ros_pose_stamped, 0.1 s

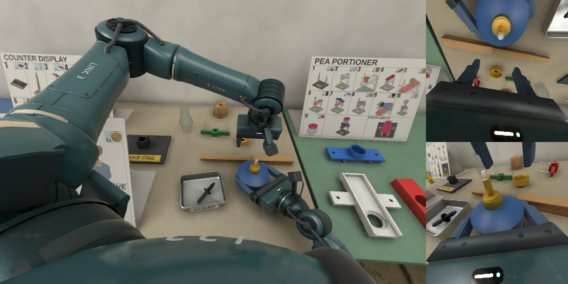R 437 113 34, 40 88 -24, 91 -41 0, 96. L 489 147 108, 25 13 -96, -46 89 0, 72. Base. Head 32 46. Camera 98 43 512, 59 37 -72, 53 -84 0
right_pose: {position: {x: 0.4373, y: 0.1126, z: 0.0342}, orientation: {x: -0.660, y: -0.426, z: -0.521, w: 0.333}}
right_gripper: {position: 0.0961}
left_pose: {position: {x: 0.4890, y: 0.1472, z: 0.1082}, orientation: {x: -0.233, y: 0.962, z: 0.034, w: 0.139}}
left_gripper: {position: 0.0718}
base: {forward: 0.0000, left: 0.0000, turn_left: 0.000}
head: {pan: 0.564, tilt: 0.797}

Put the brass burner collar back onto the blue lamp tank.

right_pose: {position: {x: 0.4371, y: 0.1125, z: 0.0345}, orientation: {x: -0.661, y: -0.426, z: -0.520, w: 0.333}}
right_gripper: {position: 0.0840}
left_pose: {position: {x: 0.5201, y: 0.1675, z: 0.0965}, orientation: {x: -0.318, y: 0.943, z: 0.031, w: 0.091}}
base: {forward: 0.0000, left: -0.0002, turn_left: 0.000}
head: {pan: 0.562, tilt: 0.796}
